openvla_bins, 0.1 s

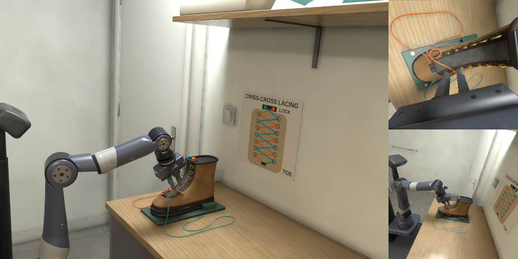R -68 212 1414, 23 80 56, 77 -50 40, 19. Base. Camera 642, 6 -98 -21

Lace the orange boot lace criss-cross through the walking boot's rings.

130 129 126 130 127 129 50 128 128 128
